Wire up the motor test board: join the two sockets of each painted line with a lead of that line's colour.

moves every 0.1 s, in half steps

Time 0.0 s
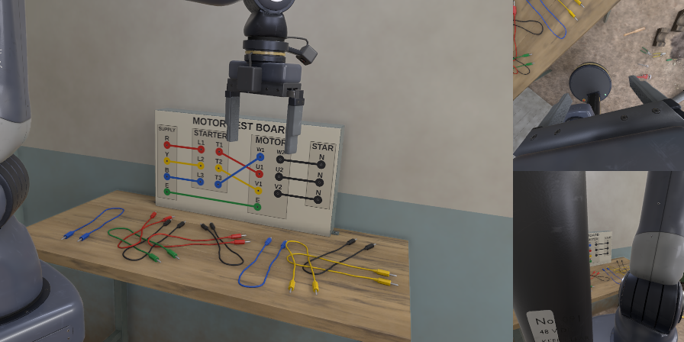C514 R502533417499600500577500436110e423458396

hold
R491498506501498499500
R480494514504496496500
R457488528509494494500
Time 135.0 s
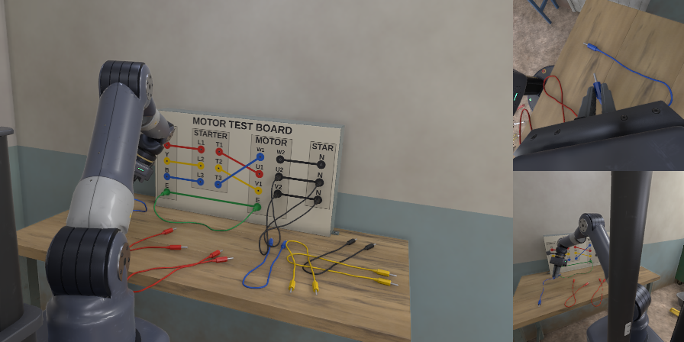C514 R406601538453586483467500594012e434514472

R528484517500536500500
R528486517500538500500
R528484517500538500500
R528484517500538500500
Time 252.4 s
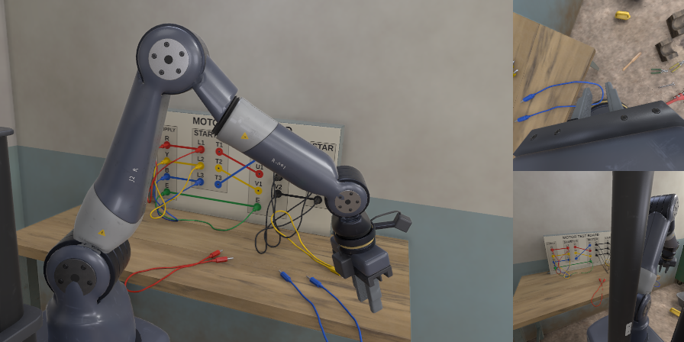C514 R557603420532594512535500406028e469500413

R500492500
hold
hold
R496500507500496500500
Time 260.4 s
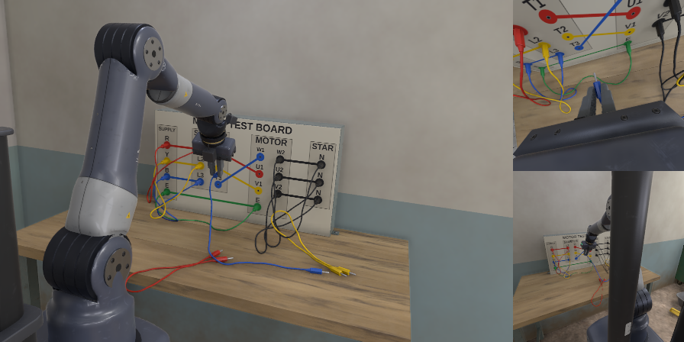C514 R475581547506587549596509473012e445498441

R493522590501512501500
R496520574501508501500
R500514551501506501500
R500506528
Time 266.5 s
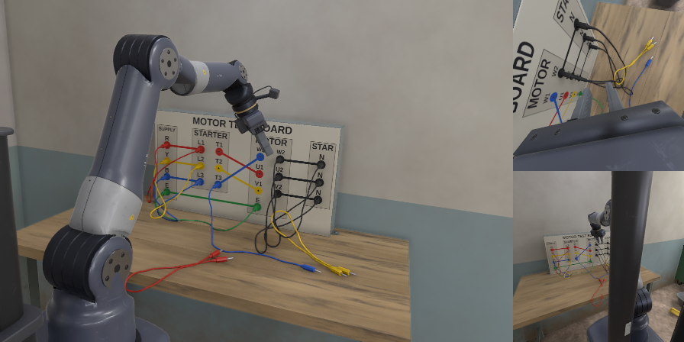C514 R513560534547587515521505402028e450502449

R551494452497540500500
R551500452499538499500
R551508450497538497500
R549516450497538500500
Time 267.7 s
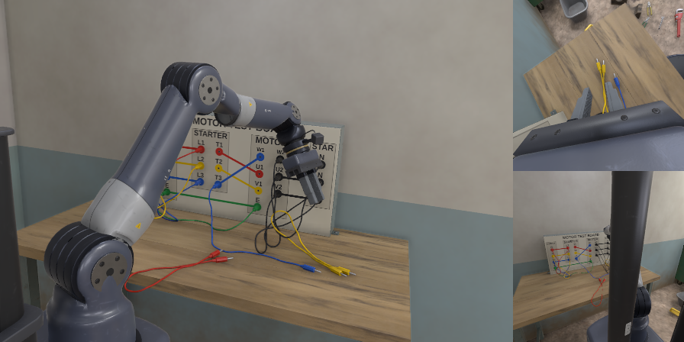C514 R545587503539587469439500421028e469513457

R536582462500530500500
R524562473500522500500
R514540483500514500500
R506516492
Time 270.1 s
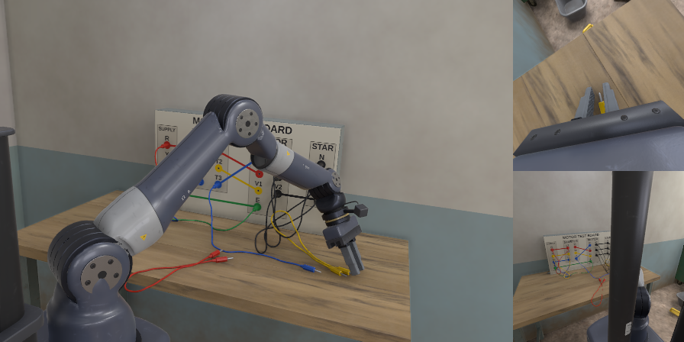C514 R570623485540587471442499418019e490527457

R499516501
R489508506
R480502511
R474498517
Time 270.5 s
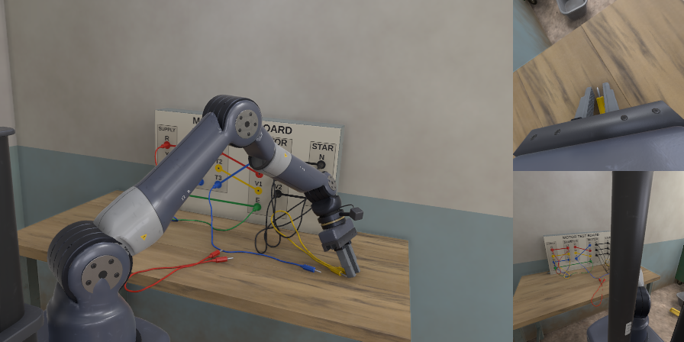C514 R567625487540587471443499418019e489528458

R474498517
R474498517
R477498514
R484498507
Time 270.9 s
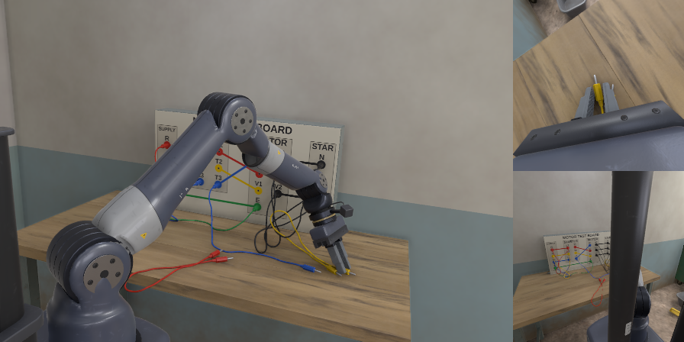C514 R562625490540587471443499418019e487527460

hold
hold
hold
hold
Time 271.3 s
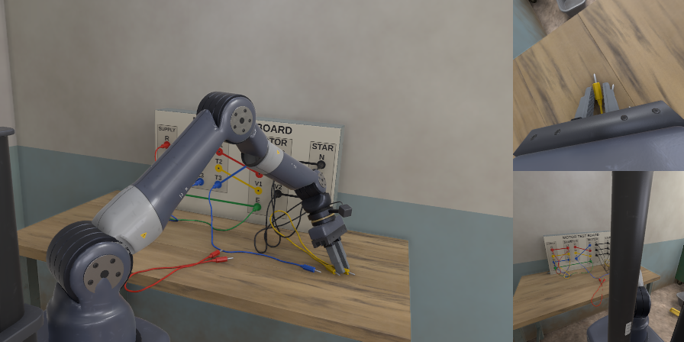C514 R562625491540587471443499418019e486527460

R500500500500500500481
hold
hold
hold
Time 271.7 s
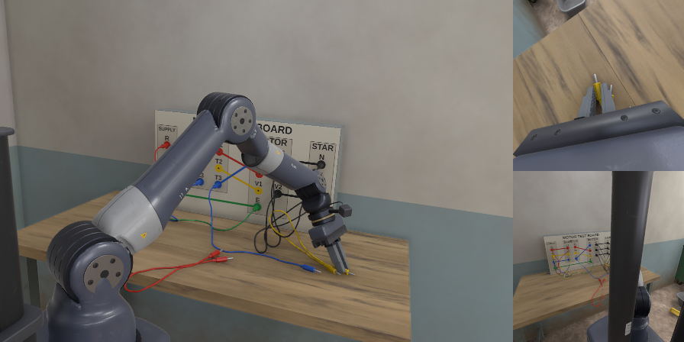C514 R562625491540587471443499418012e487527460

R499494499
R499484499
R497470494
R490456487500498500500
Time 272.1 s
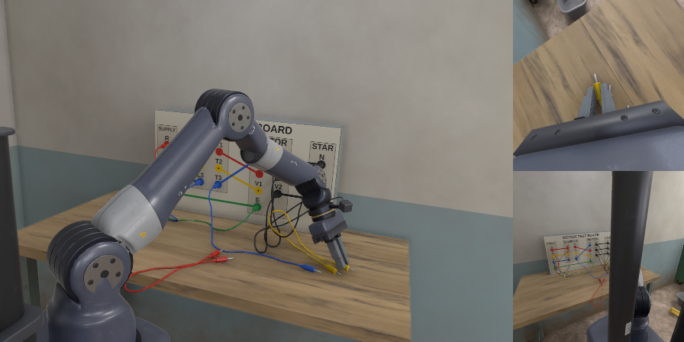C514 R562621490540587471443499418012e485525459

R480444480500494500500
R468432476500488500500
R455432471499482501500
R442438473499476501500
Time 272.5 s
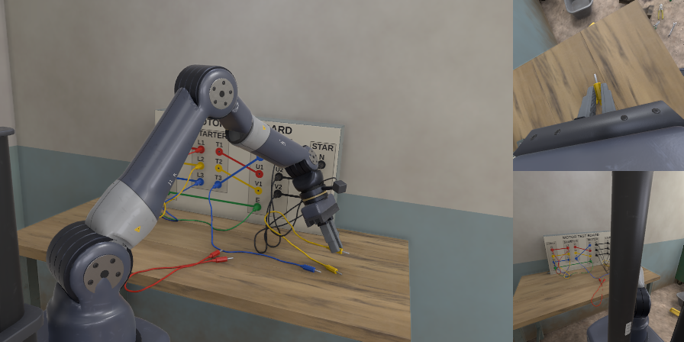C514 R554607485543587475452499412012e477514452

R435450477497470500500
R429462485497466500500
R427474494499464501500
R426482502499462501500
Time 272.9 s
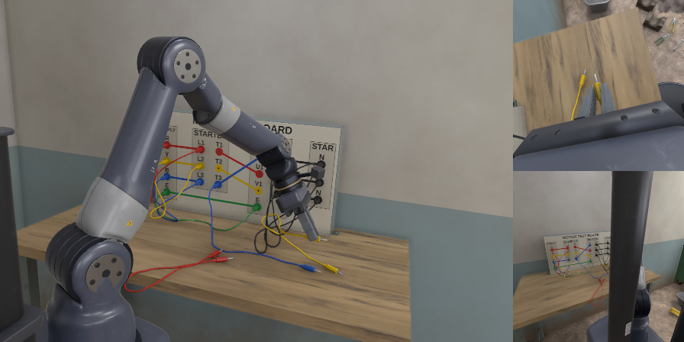C514 R538600483548587486477498403012e463502442

R429488505499462501500
R429492505497462503500
R432494505497464500500
R436492512497464500500
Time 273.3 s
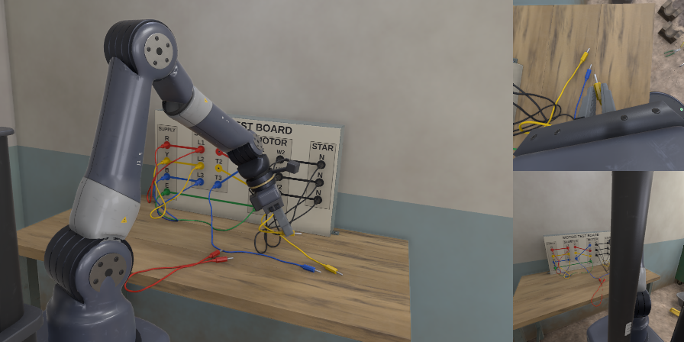C514 R523598484550586499505496400012e451497434

R442486521499462501500
R452478528499462501500
R460468536499462499500
R468458545499462499500
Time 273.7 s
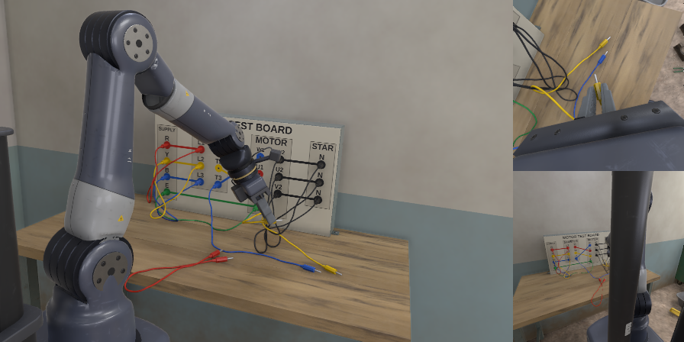C514 R513592491549586512534494406012e444495427

R473448546497462500500
R471438545497462500500
R471434539499464499500
R470430538501462499500
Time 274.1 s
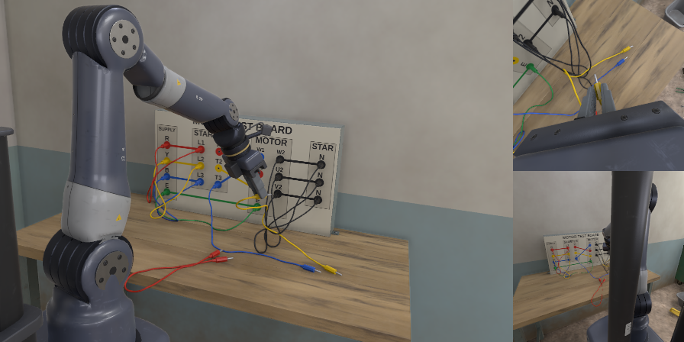C514 R507579501544586524559492420012e440494423

R471430536500462500500
R473436538499462499500
R474446548499462499500
R480462556500464497500
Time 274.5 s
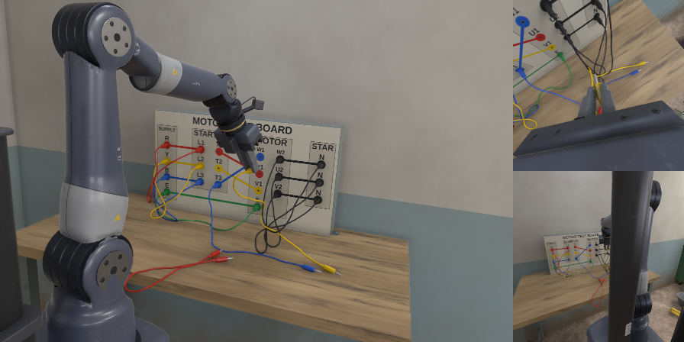C514 R501566511537586535579491439012e438493419

R485482568500466497500
R492502578500468497500
R501522583500474500500
R508540588500480500500
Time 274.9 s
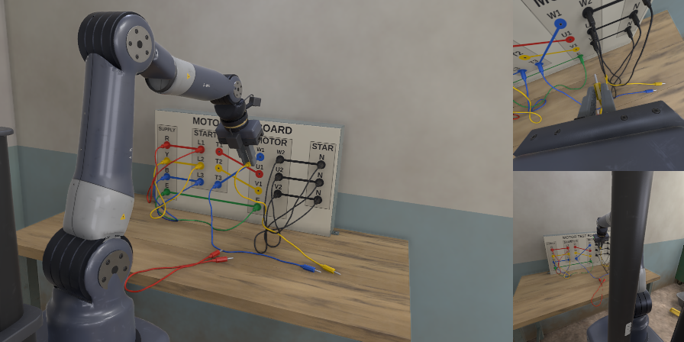C514 R500568528529586542590490458012e443495429

R512552586501484499500
R516556582501490499500
R518556572501492499500
R515548558501494499500
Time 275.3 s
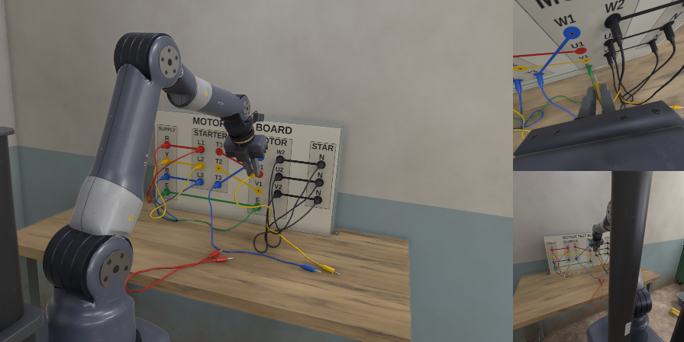C514 R503580545526586544593489466012e451501447

R511534543
R507524530501498501500
R504512516
R501504504500498500500
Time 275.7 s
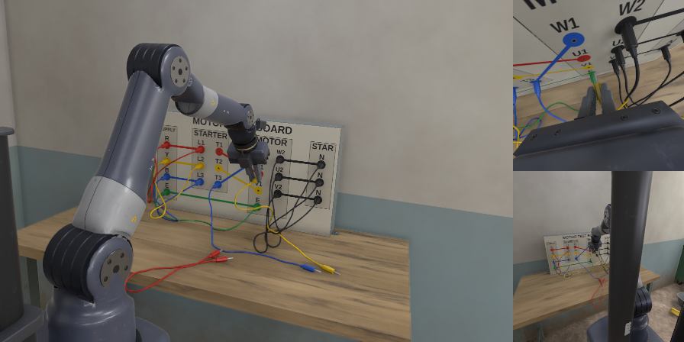C514 R505585551525586545594490467012e454505454

hold
hold
R499512501
R497526508
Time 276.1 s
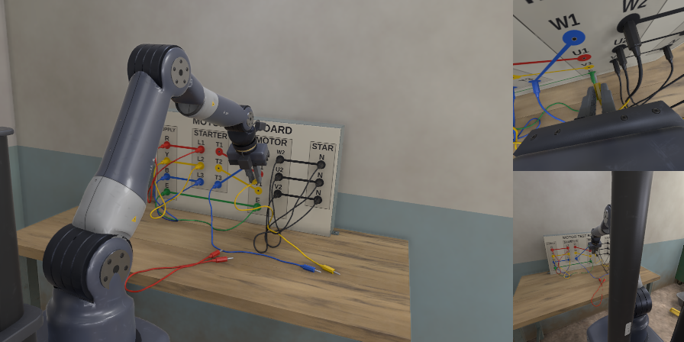C514 R504587552525586545594490467012e455506454

R493544515
R491554520
R497544523
R503526523
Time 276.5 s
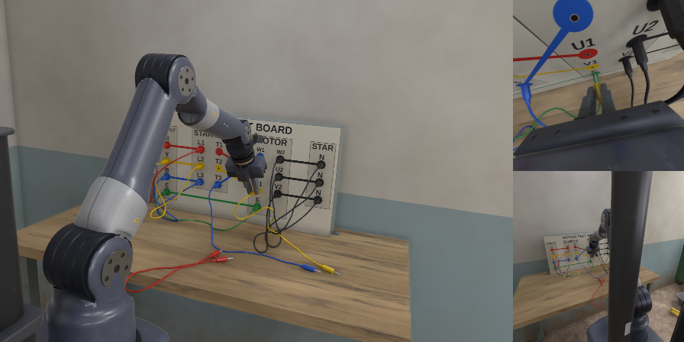C514 R503597557525586545594489467012e456510460

R505510520
R507502518
R504498513
R503498509
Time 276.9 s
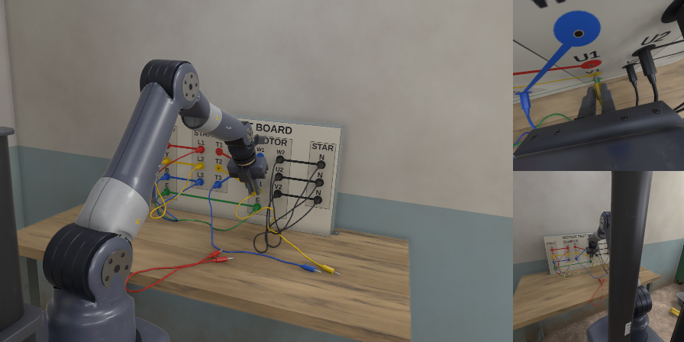C514 R504598560525586544594490467012e458512464

hold
hold
hold
R504498513504500499500
R508498528
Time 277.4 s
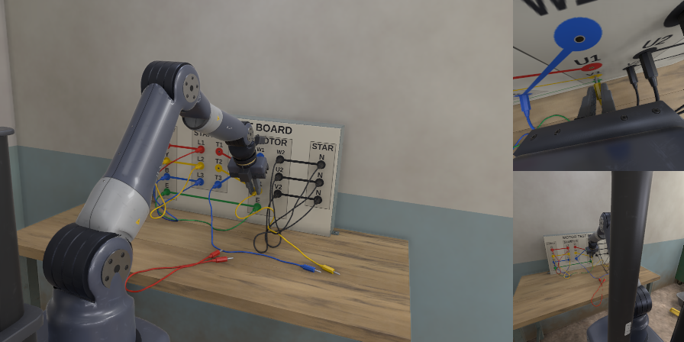C514 R505598562525586545594490467012e458513465

R511498534506500497500
R511498534
R510500533
R508498526506498500500
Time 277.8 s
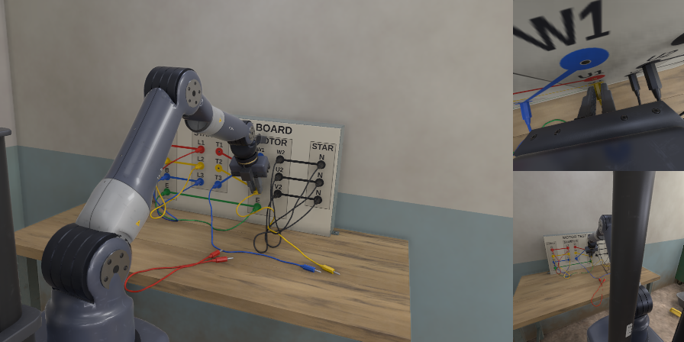C514 R506598564525586544594489467012e459516468

R508500526507498499500
R507500524
R504498513
R499498501504500499500
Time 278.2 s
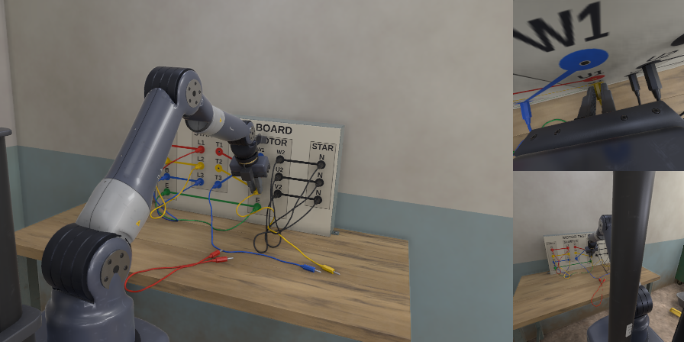C514 R506598564525586544594489467012e459516467

R497498500
hold
hold
R499496501503500500516
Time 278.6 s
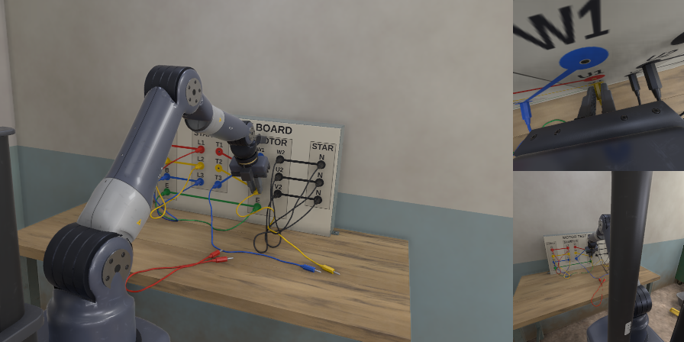C514 R506598564525586544594489467012e459515467

R497496500
R496492493
R496482487
R493464479
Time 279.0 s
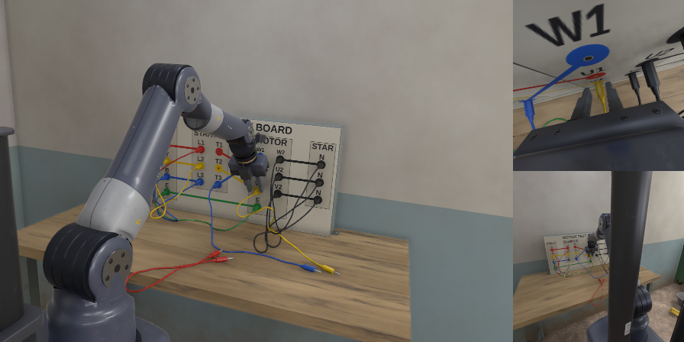C514 R505597564525586545594490467028e458514466

R490450473500502500500
R495432469500508500500
R502418465499514501500
R510412462499520501500
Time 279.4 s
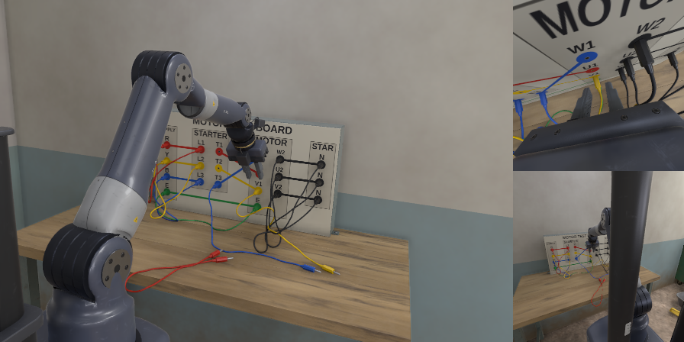C514 R504583557528586543592490462028e455508458

R517414463501526501500
R522426462501530501500
R524438462501534501500
R527450462501536501500
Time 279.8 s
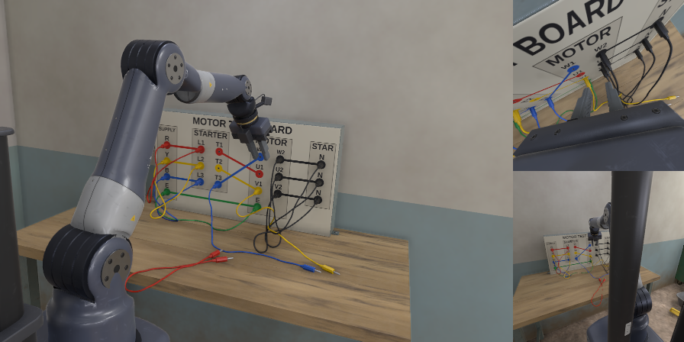C514 R509566549536586537581491442028e452504452

R529464461500536503500
R530470462500536503500
R529476464500536500500
R529482464500538500500
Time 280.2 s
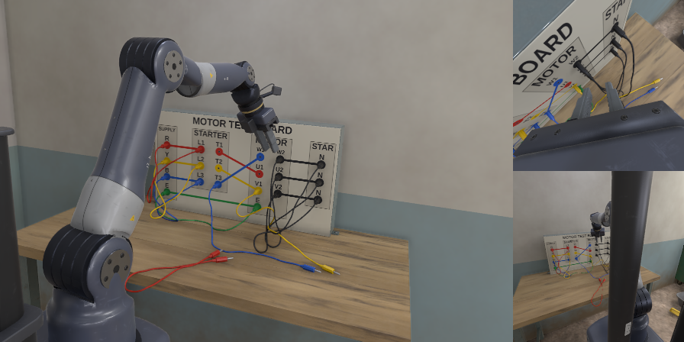C514 R515560542543586526563492422028e452503450

R529486464501538501500
R529490464501536501500
R527492465503536500500
R527498465501536499500
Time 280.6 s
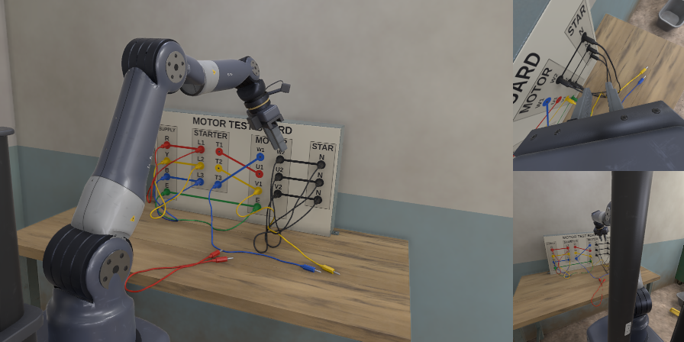C514 R521557534549586515538494408028e453503450

R527502462500536500500
R527504462501538501500
R526506466501536501500
R526510466501536501500
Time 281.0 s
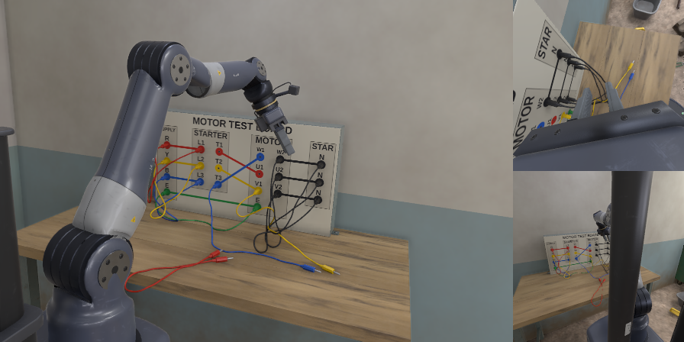C514 R527558526550586501511495401028e456505452

R527514465503536500500
R526516463503536500500
R526520463500536500500
R526524463501538499500
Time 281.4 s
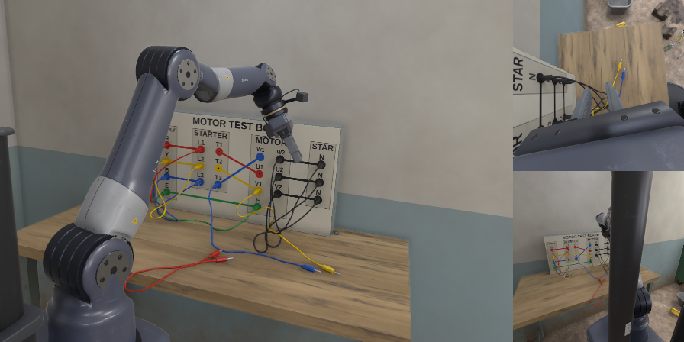C514 R533562519549586489484496401028e459507454

R523530463501536499500
R523534463503536500500
R524538465503536500500
R524548465500536500500
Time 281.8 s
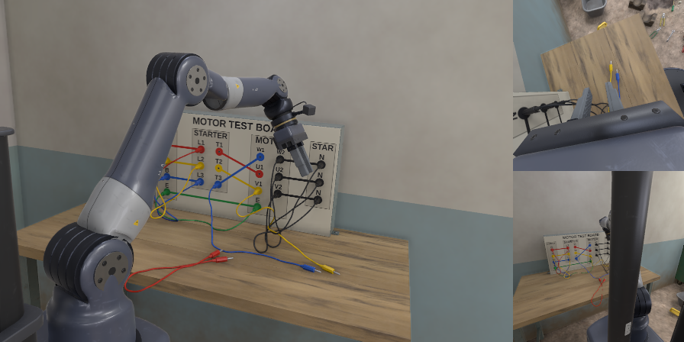C514 R538570511544587477457498410028e464509456

R523556463500536500500
R520566466501534499500
R517576469501530499500
R516586473501524499500
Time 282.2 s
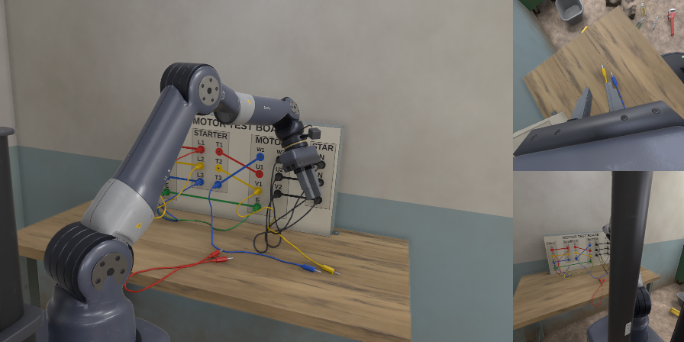C514 R543584504538586467436498423028e470514458

R513584479501520499500
R507562485503516500500
R504542490501510501500
R503518494500504500500
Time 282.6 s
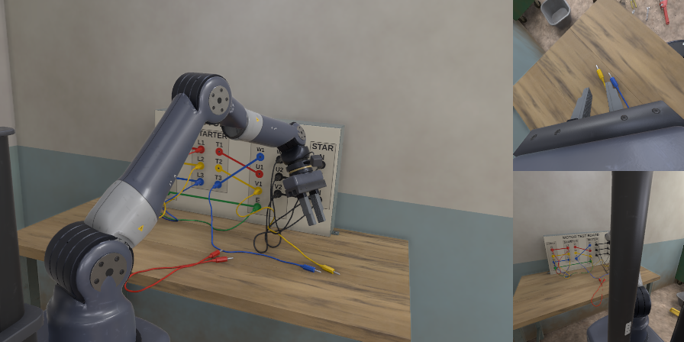C514 R545599501534587463427499432028e474518461

R500504497
hold
R499498499
R500500497500498500497
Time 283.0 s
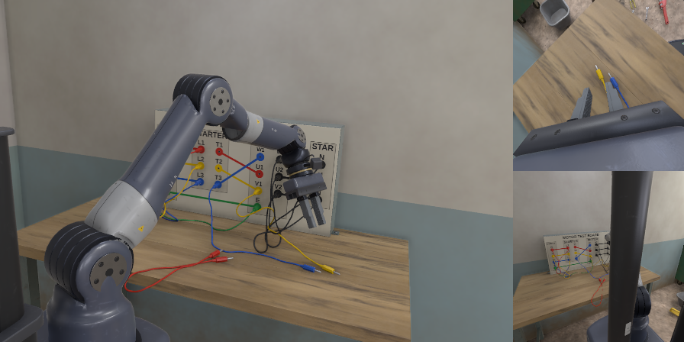C514 R545600500534587463427499432028e474518461

R503502492500494500500
R507504487500488500500
R514510478500478500500
R519518468500470500500
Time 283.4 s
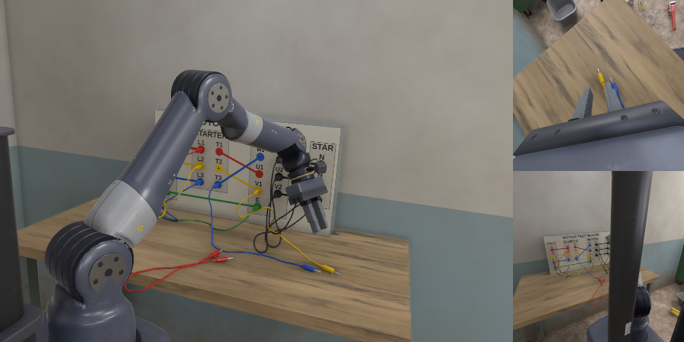C514 R547602497538586467436499424025e474516459

R523522463500466500500
R523526463500466500500
R519534473501472499500
R514544483501480499500
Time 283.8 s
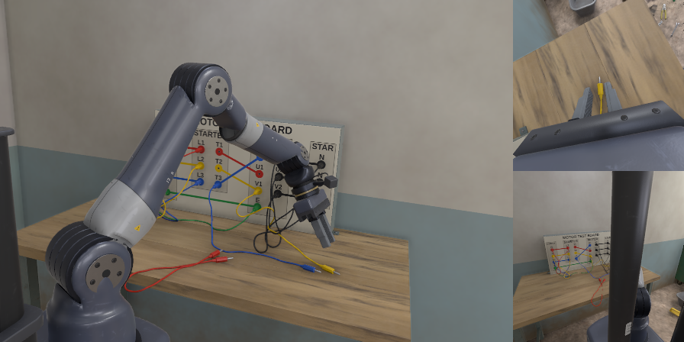C514 R552609490545587477455500411025e474513453

R509556497500488500500
R504562504
R503558506
R500548503
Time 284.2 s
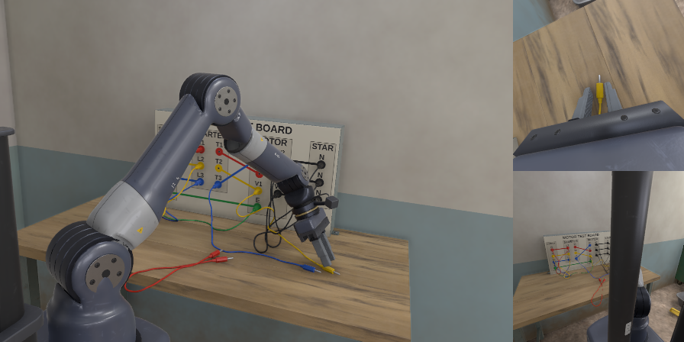C514 R553621491545587478458499409025e478518456

R499532501
R500518500
hold
R499500499
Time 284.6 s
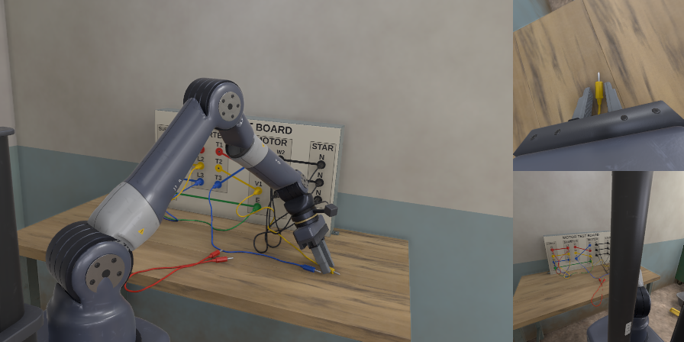C514 R553625491545587478458499409025e480520458

R499498499
hold
R499498499500500500475
hold
hold
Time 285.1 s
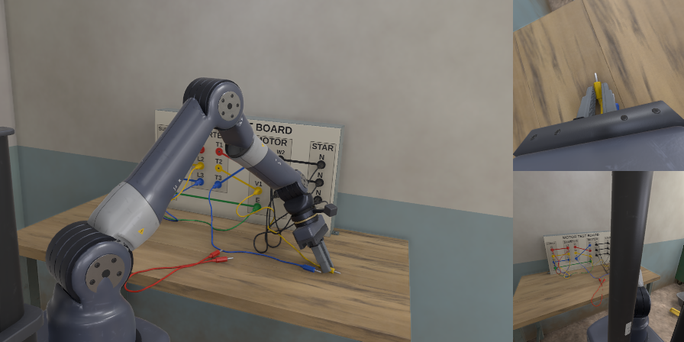C514 R552625491545587478458499409013e480520458

hold
hold
hold
R501498499
R500488497
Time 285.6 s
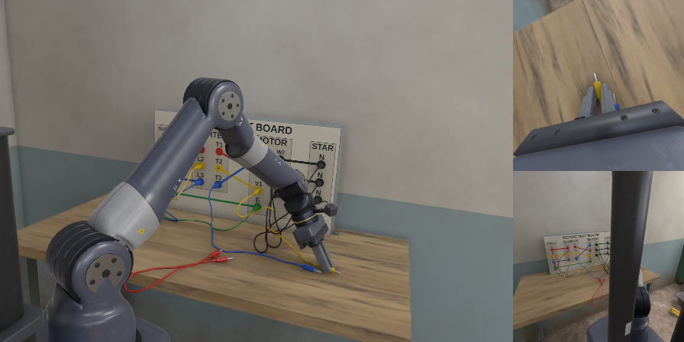C514 R553625491545587478458499409011e480520458

R499476496
R493462490500498500500
R487448481500496500500
R476434473500494500500
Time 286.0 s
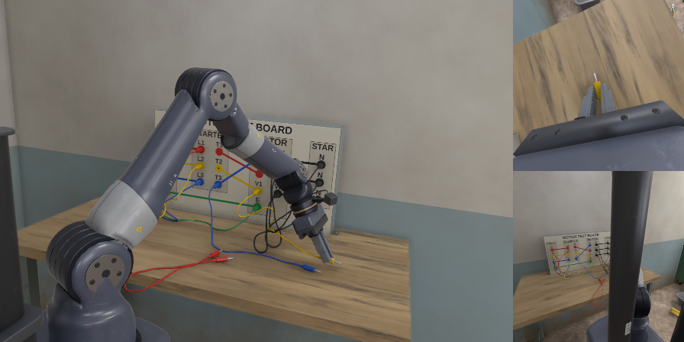C514 R551616489546587479460499408011e477515454

R465426467500490500500
R452430466500484500500
R441438465500478500500
R431450472500472500500
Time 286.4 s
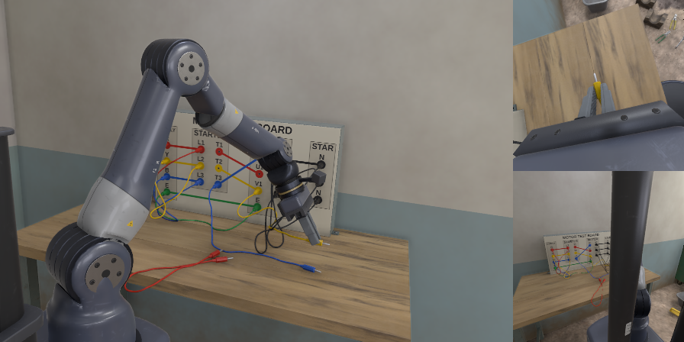C514 R539601482548586486473500404011e464503442

R424460482500468500500
R419474492499466501500
R418482499499464501500
R421482508501462501500
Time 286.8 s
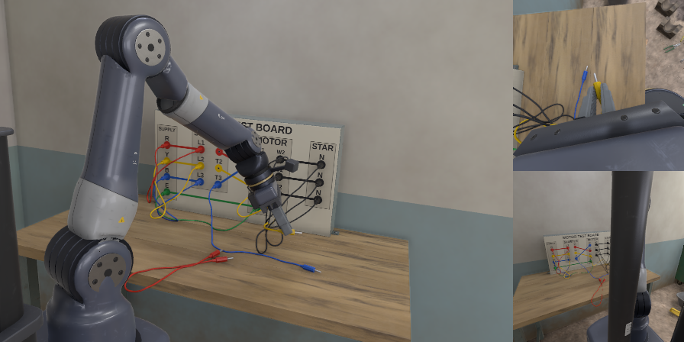C514 R522596481550586499500499400011e449496430

R426478519501462501500
R432470536500462500500
R437462550500464500500
R441454566500462500500
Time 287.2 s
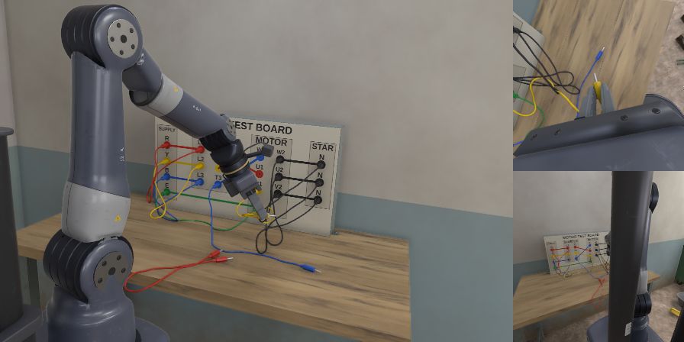C514 R507588489549586514528499404011e440493422

R447450580501462499500
R448452590501462499500
R448456593501462499500
R451462596501462499500
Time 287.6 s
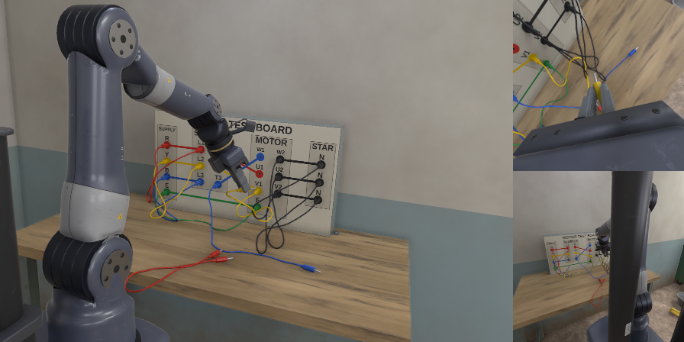C514 R496578509544585527554499416011e438493422

R454466596501462499500
R452470600503460500500
R452476600504462499500
R454482601504462499500
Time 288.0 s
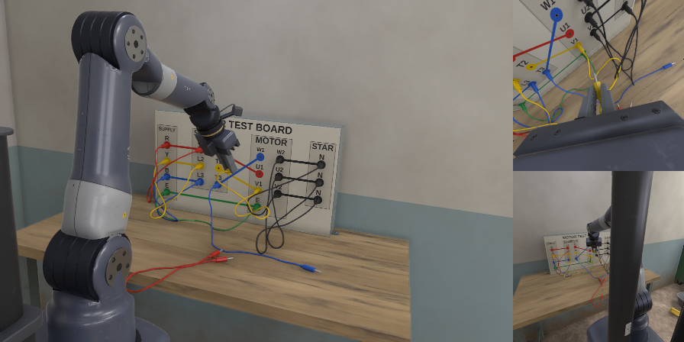C514 R485573531535585540576499435011e440495430

R455486600503462500500
R458490600503464500500
R459496596504466499500
R465500582503472500500
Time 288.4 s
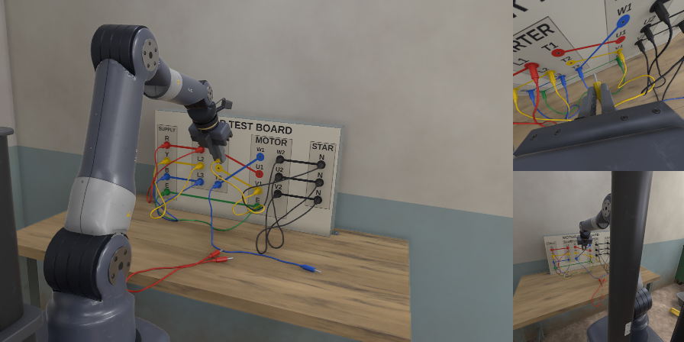C514 R476571553524584549590500457011e442499444

R475500563501478499500
R483500545501484499500
R488502525503490500500
R494500511501496501500
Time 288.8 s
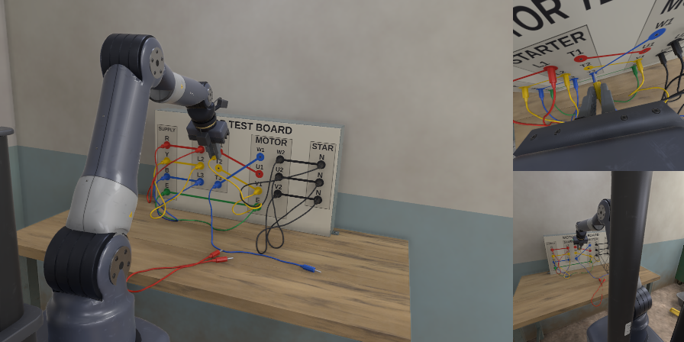C514 R473572562519583552594500467011e443502451

hold
hold
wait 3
R503498497
hold
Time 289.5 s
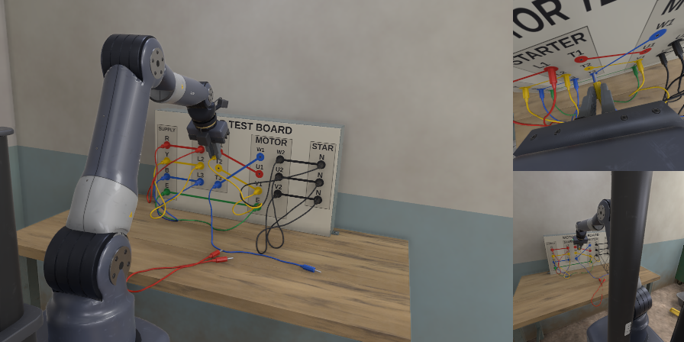C514 R473572562518584552594500467011e443502452

hold
hold
R497512503
R493528507
R490546515
